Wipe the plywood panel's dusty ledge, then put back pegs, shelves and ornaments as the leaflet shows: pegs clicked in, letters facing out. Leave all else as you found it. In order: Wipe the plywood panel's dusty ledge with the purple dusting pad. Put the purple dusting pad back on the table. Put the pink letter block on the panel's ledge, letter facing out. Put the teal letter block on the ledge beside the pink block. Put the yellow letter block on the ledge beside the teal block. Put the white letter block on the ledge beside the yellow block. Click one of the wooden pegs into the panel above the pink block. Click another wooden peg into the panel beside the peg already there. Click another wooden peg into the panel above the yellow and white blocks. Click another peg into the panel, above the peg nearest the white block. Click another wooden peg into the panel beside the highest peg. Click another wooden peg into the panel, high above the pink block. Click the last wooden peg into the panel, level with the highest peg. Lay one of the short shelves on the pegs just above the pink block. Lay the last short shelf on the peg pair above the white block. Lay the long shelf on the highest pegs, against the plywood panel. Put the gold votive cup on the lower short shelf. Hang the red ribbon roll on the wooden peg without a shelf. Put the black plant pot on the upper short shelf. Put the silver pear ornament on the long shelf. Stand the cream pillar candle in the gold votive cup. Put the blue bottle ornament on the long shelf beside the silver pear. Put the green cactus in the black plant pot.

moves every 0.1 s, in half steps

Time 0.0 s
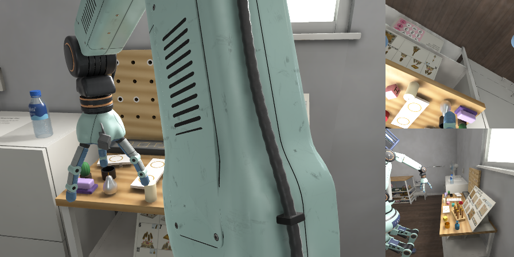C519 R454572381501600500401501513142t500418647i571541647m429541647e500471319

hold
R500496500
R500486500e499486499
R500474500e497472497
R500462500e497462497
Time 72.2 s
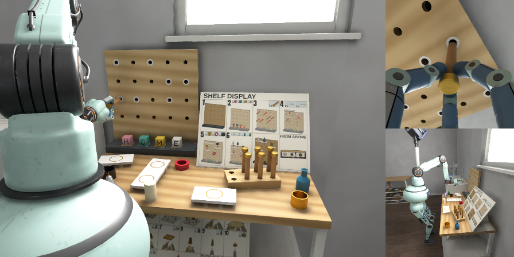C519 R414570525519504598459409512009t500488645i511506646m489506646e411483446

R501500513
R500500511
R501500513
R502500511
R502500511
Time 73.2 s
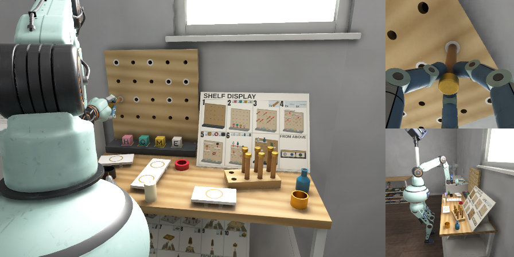C519 R414570531520504598459409512009t500488645i511506646m489506646e412484447

R502498514
R502500514
R502500514
R503500519
R503500521
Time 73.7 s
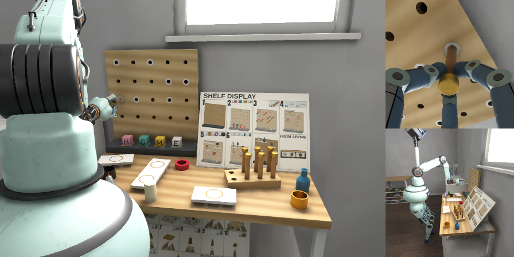C519 R415570533519504598459409512009t500488645i511506646m489506646e413485447

R503500524
R503500521
R505498520
hold
R501502504
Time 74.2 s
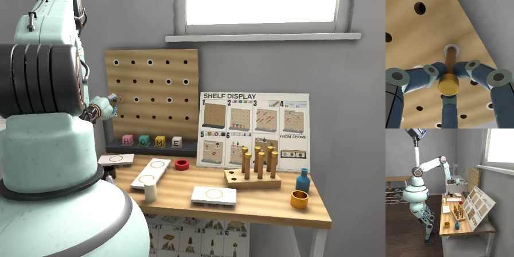C519 R415570534519504598459410512009t500487645i511506645m489506645e414485448

hold
hold
hold
hold
hold
R501498499
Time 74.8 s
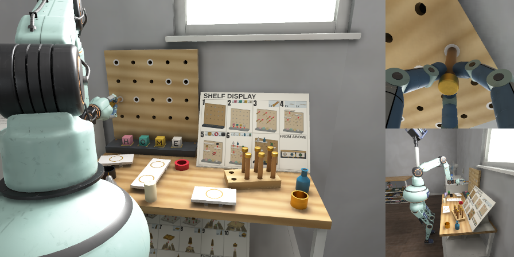C519 R415570534519504598459409512009t500487645i511506645m489506645e413485448

R500498494
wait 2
Rt500518490i477487483m524486483
Rt500506497i491495495m509495495
Rt500499500i501500500m499500500
Rt500497500i502501500m497501500
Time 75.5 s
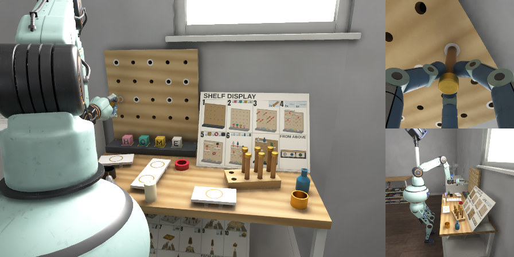C519 R415570533519504598459409512012t500486646i512507646m488507646e413485447

R500500497t500495500i504502500m496502500
Rt500491500i508505500m492505500
hold
hold
R500500497
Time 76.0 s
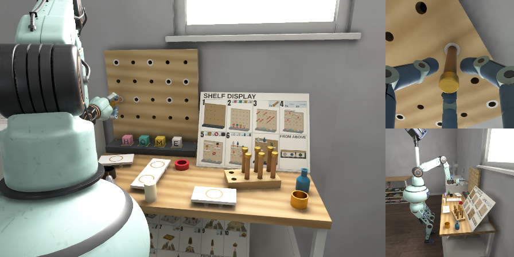C519 R415570533519504598459409512031t500476646i520512646m480512646e413485447

R497498479
R493500460499500501500t500500501
R499512452492500500500
R512528457483500496500
R540558479465500491500
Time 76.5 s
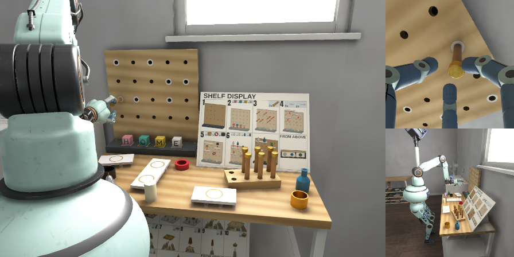C519 R415573524519510598459411518033t500476647i521512646m479512646e412482446

R566582504448498488500
R581584515441492486500
R589574514440488485500
R593560507441486486500
R596546498442484488500
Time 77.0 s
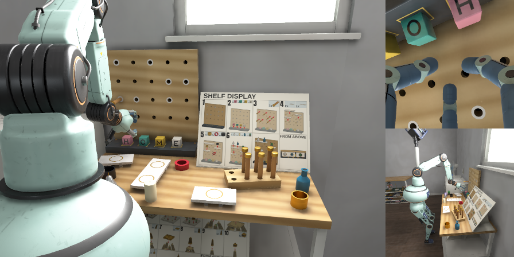C519 R436594525517554582445436554033t500476647i521512646m479512646e430478448

R603538484444482489500
R606530470445480491500
R607522453445478494500
R607512442445476494500
R609504432448478496500
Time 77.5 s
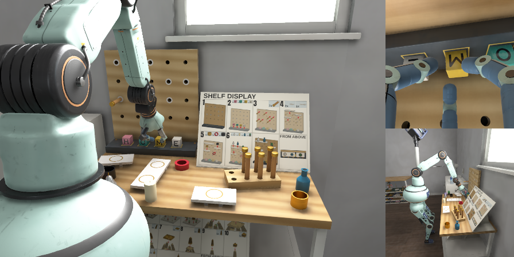C519 R465603514511587549429473564033t500476647i521512646m479512646e451471444

R608494428452480498500
R611482428458482498500
R615474432463484498500
R616466440469488496500
R615464445475492496500
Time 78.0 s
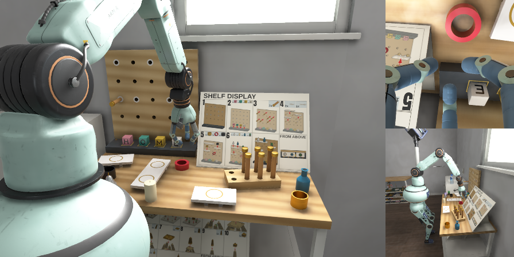C519 R495598495507598516418497558033t500476647i521512646m479512646e467467437

R615462451479496495500
R616460455483500494500
R618462454488502492500
R617470450489504494500
R606484441489508497500
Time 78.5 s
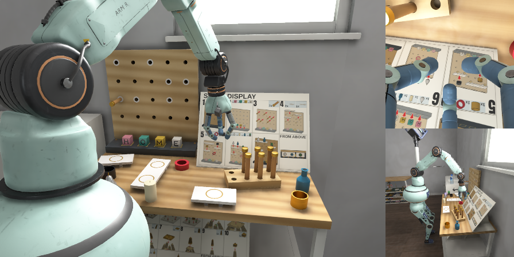C519 R527588481512599502418509557033t500476647i521512646m479512646e481466429

R595498432489510500500
R565510438490510504500
R534514455491508505500
R515510475
hold
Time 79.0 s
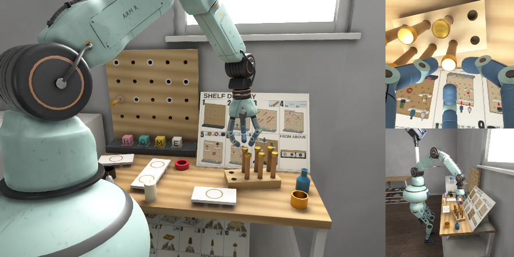C519 R542589467508599493422511561033t500476647i521512646m479512646e490470425

R500500500
hold
R500504500
R500520500
R500536500
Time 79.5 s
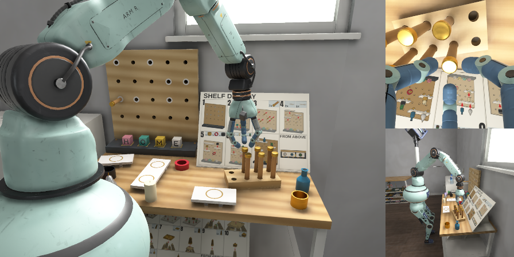C519 R542591467509599493422511562033t500476647i521512646m479512646e490471426

R501544501
R501540499
R501524499
hold
hold
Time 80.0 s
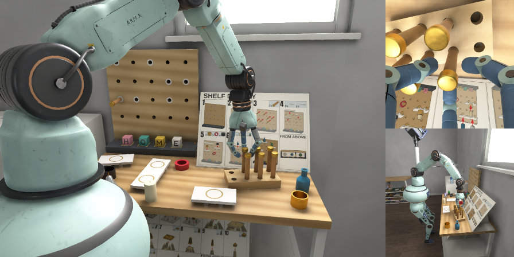C519 R542599467509599493422511562033t500476647i521512646m479512646e492476428

hold
Rt500505500i496498500m504498500
hold
Rt500505500m504498500
Rt500505500i496498500m504497500
Rt500505500i496498500m504497500
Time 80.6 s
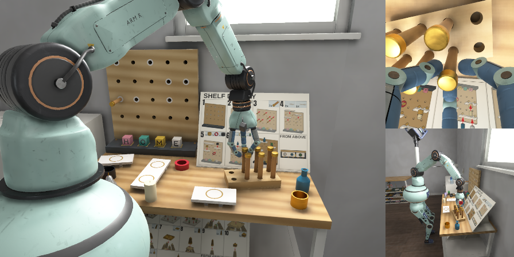C519 R542598467509599493422511562021t500483647i516510646m484509647e492476428

Rt500505500i496498500m504497500
Rt500505500i496497500m504498500
Rt500505500i496497500m505498500
Rt500501499i499499499m501499499
Rt500510494i488493492m513492492
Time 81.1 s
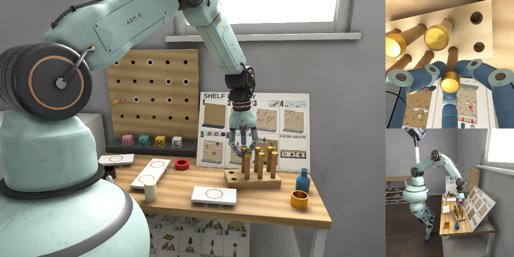C519 R542598467509599493422511562013t500487647i514508647m487507647e492476428

Rt500519488i476486483m524486482
Rt500525484i470483476m531483475
R500490500
R500472500
R497454500500502500500
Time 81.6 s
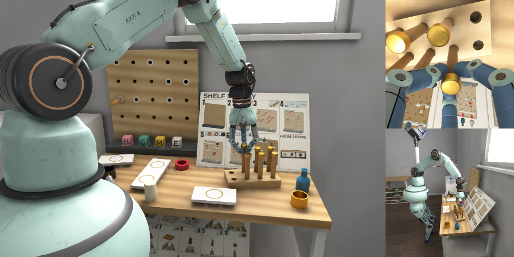C519 R542594467509599493422511562009t500490645i512507645m488506645e491474427

R491444502501502501500
R464452514504504507500
R425472528505508517500
R398490540506510521500
R388500549509512522500
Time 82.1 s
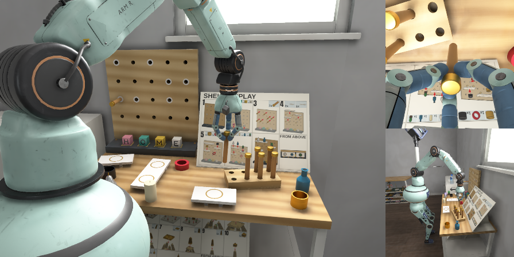C519 R525586473497600497426500567009t500490645i512507645m488506645e485466426

R386504556513514520500
R390504563518516519500
R399504574522518515500
R409504584527520508500
R425502593531524496500
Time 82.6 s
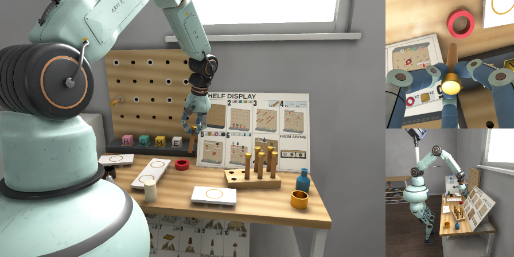C519 R498587494488598518438479576009t500490645i512507645m489506645e475464431

R442502600536526486500
R461506590539526478500
R480510573535526470500
R491512552530524467500
R491512538528520466500
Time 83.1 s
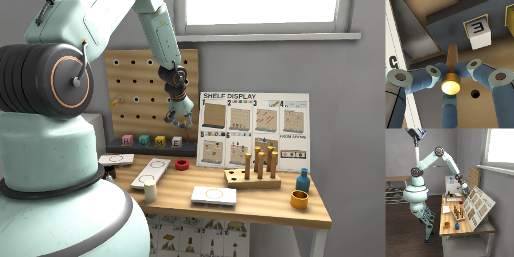C519 R491589514517587546449468580009t500490645i512507645m489506645e463464436

R488514522526518463500
R480518505523516463500
R472518490520512463500
R466516477519508461500
R457510469520504460500i470484477
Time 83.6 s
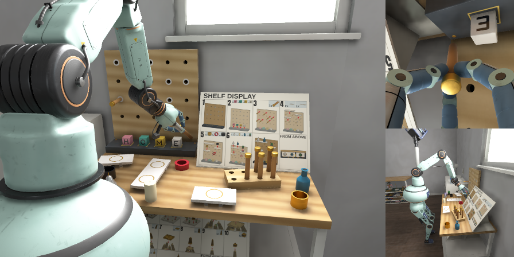C519 R485593513549565558447470579009t500490645i512507645m489506645e451470443

R448502467522500458500
R432490473523490460500
R411478484526478460500
R397470500527468464500
R392464518527462473500
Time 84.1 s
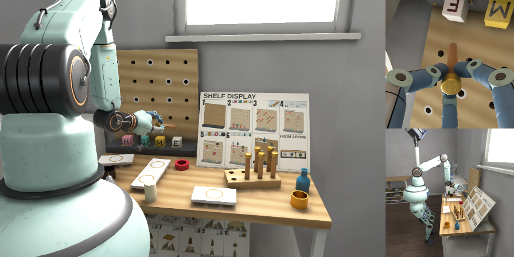C519 R463587510553532579425475561009t500490645i512507645m489506645e434480449

R390456531529460481500
R395452537530462488500
R405452536529464493500
R419454531526470495500
R437462523520476498500
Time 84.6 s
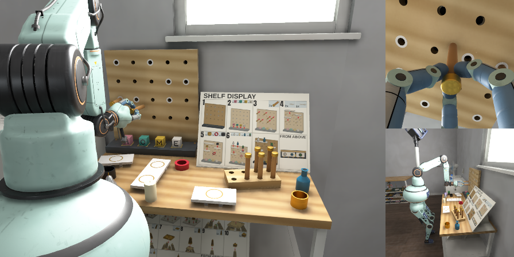C519 R437573519528507596409471528009t500490645i512507645m489506645e424483449

R455472517514482498500
R470480512510488499500
R486490505506494500500t500522486i469485477m530484476
hold
hold
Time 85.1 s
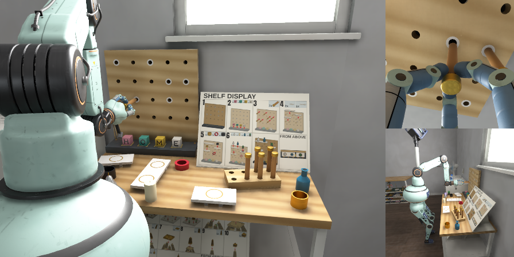C519 R432570521521501598407470520009t500490645i512508645m488507646e423483449

hold
R501502504
R504502510
R505500512
R504500510
R504500510
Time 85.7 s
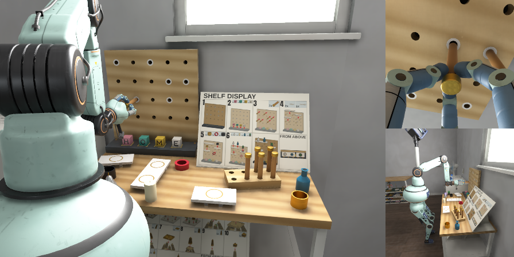C519 R432570523521501598407470520009t500490645i512508645m488507646e424483449

R502500511
R502500511
R502500511
R502500511
R502500511
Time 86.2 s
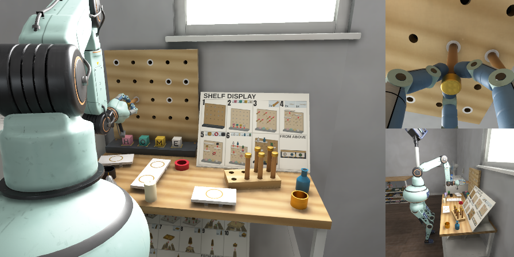C519 R433570526521501598407470520009t500490645i512508645m488507645e425484450

R502500511
R501500513
R501498516
R502500514
R502500514
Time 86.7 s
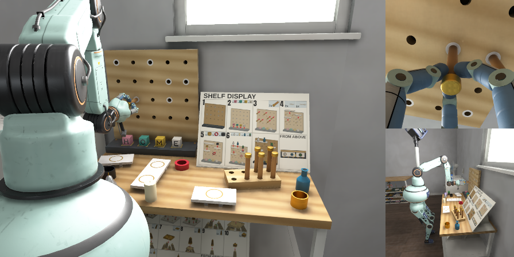C519 R433570529521501598407470520009t500490645i512508645m488507645e425484450

R502498517
R502498520
R503498524
R505500523i469485476m531485476
R503498521t500523485i471483477m529483477
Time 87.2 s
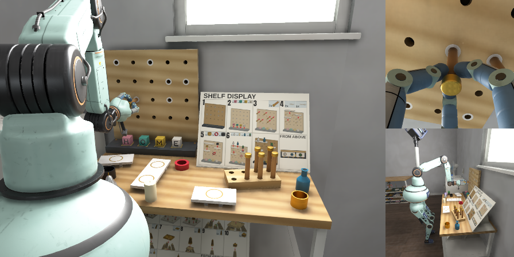C519 R434570531521502598407470520009t500490645i512508645m489507645e426485450

R503498524
R500502503
hold
hold
hold
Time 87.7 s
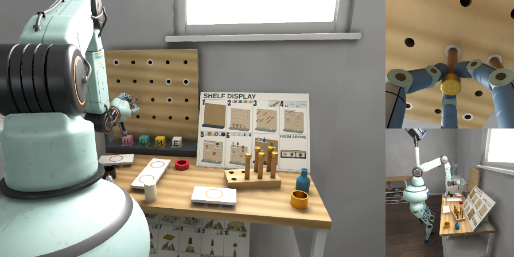C519 R434570530521501598407470520009t500490645i512507645m488506645e426485450

hold
hold
R500498500
R499496496
R499498496
hold
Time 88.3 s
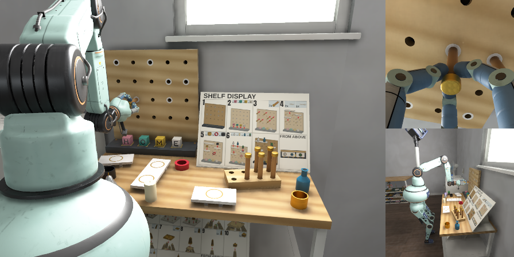C519 R434570530521501598407470520009t500490645i512507645m488506645e426484450

hold
Rt500512493i484491490m516491490
Rt500501500i499500500m501500500
Rt500498500i502501500m498501500
Rt500496500i503502500m497502500
Rt500490500i507504500m493504500
Rt500489500i509505500m492505500
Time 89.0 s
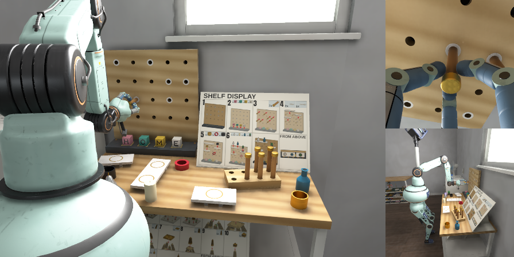C519 R434570530521501598407470520019t500484646i516509646m484508646e425484450

Ri505502501m495503501
hold
R498500489t500499501
R494500470
R496502457
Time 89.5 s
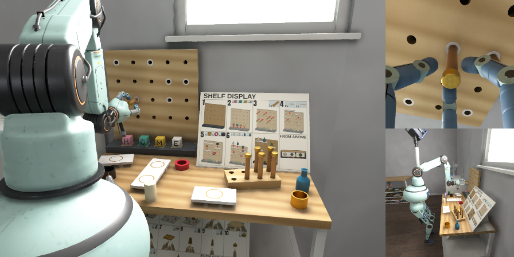C519 R433570527521501598407470520032t500476647i521512647m479512647e425484450

R505508449494502500500
R527528456484508501500
R561552474472512504500
R585572489457514507500
R591578495450512508500
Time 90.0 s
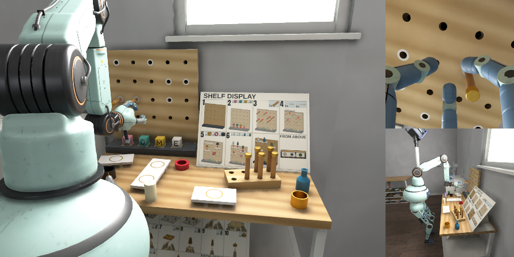C519 R444581518527522594409473533032t500476647i521512647m479512647e430481449

R588576492449506509500
R584574488447502511500
R579564479444500510500
R578554469444498510500
R580542459447496511500
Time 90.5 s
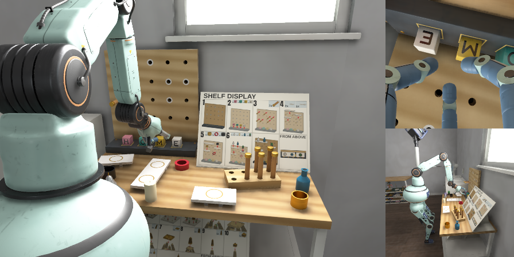C519 R467601512526565572412485545032t500476647i521512647m479511647e448476447

R583532451450496511500
R587518441450498511500
R595502437453498511500
R599486439457498510500
R608472444462500506500
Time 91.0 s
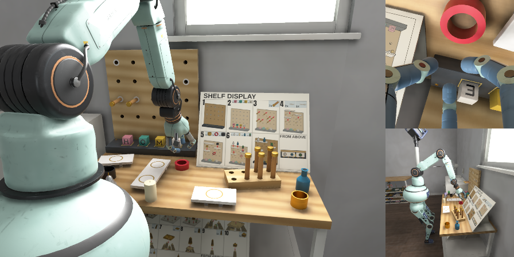C519 R491605496517591538412497547032t500476647i521512647m479511647e465469439

R610460451470502503500
R612452456479506501500
R612448456483508499500
R611446455482508498500
R606450446482510498500
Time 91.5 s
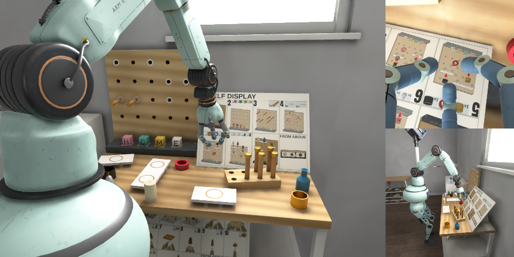C519 R521592482517597517414506551032t500476647i521512647m479511647e478463429

R599458436483512499500
R584474423481514503500
R566494412478516509500
R547510416480516510500
R524516437484512509500
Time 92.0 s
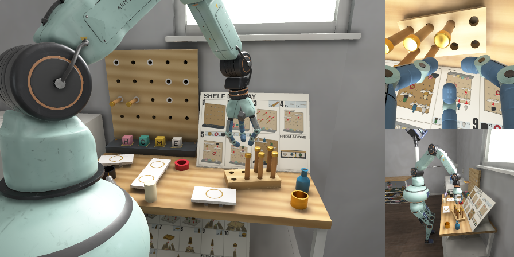C519 R541587461513599498421511560032t500476647i521512647m479511647e488463421

R507514463490508507500
R501508486
hold
hold
hold
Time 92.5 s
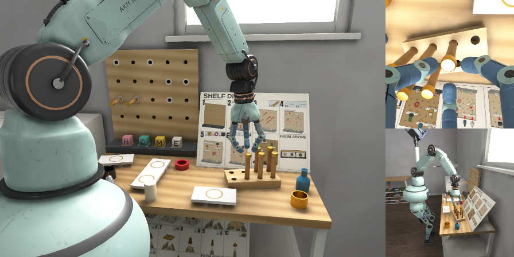C519 R542589456510599494422512562032t500476647i521512647m479511647e490464420

R501518501499498499500
R503536500497498497500
R504542499
R503540497
R503524497
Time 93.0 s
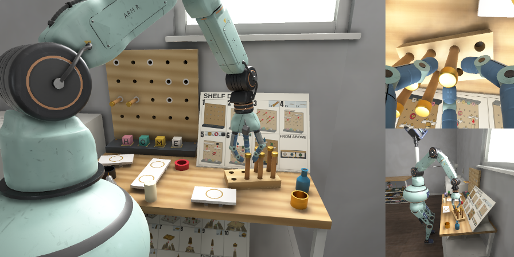C519 R543598455511599492422513561032t500476647i521512647m479511647e492469423

hold
R500500500
hold
Rt500506500i496498500m505497500
hold
Rt500506500i495498500m505497500
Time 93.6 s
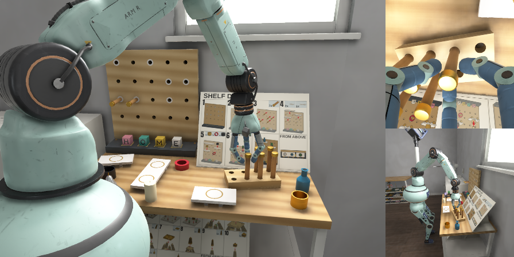C519 R543598455511599493422513561023t500481647i518510647m483509647e493470423

Rt500506500i495498500m505497500
Rt500506500i496498500m505497500
Rt500506500i496497500m505497500
Rt500506500i496497500m506497500
Rt500505497i493496497m508496496
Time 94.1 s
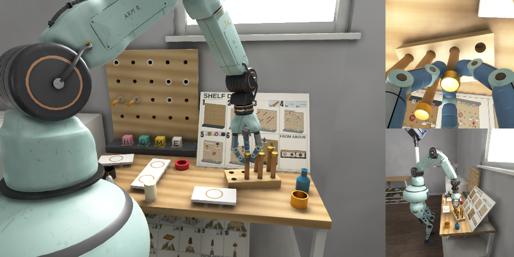C519 R543598455511599493422513561013t500488648i514508648m488507648e493470423

Rt500515491i481489487m520489486
Rt500523484i471483476m529483475
R500496500t500525483i469482474m531482473
R500480500t500524484i469483475m531483474
R500460500t500523485
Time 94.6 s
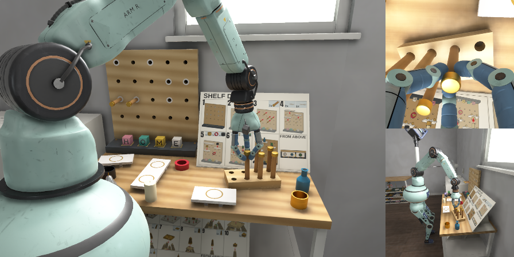C519 R543595455511599493422513561009t500489646i513507646m489505646e492469422

R496444504500498500500
R484440509500492497500
R447456528499472490500
R406478543498452486500
R383502548501444486500
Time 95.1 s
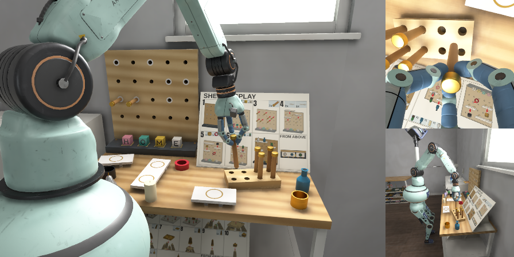C519 R529585462520598496410520540009t500490646i513507646m489505646e481458422

R378518545505446490500
R383526548513456496500
R390526555524466502500
R395522569535480506500
R406516581545494510500
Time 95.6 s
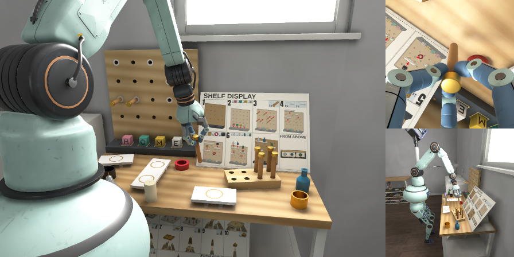C519 R499591479520595523402517514009t500490646i513507646m489505646e467455427

R424508589552506512500m531485474
R441500590558516512500
R460494586559524511500
R481490577560526510500
R495494559558526507500
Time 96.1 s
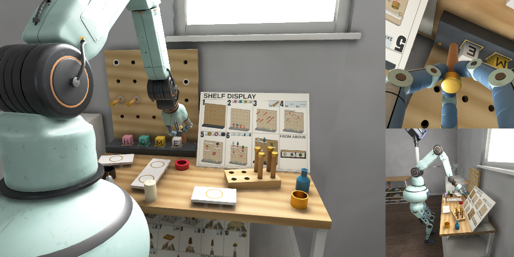C519 R487589503519573565406495533009t500490646i513507646m489506646e462460433

R498498540554524505500
R486502521551518502500
R473502509547512498500
R459488508548504496500
R454470512551498496500
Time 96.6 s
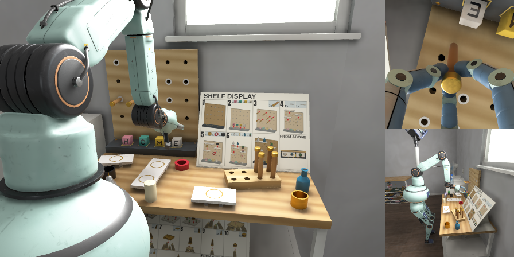C519 R479586509526539588409478536009t500490646i513507646m489506646e459474444

R454446521554494497500
R454428529554492494500
R464434525544492495500
R478454518530494497500
R493476510517498498500
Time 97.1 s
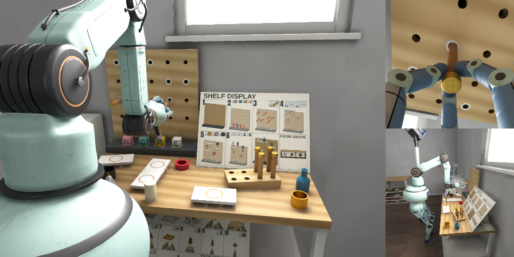C519 R469570515521503598407470521009t500490646i513507646m489506646e454481448

R500492503507500499500i469484476m531485475
hold
hold
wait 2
R503500503
R504500507
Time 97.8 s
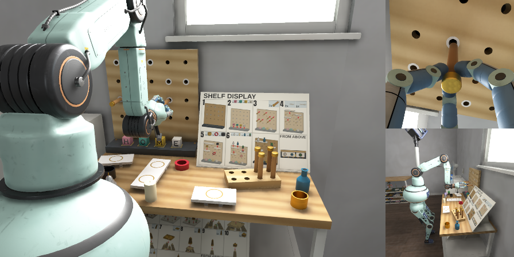C519 R469570515521502598407470520009t500490645i513507646m489506646e454482449

R504500510
R504500510
R504500510500502500500t500522486i469484475m532486475
R502500511
R501500513
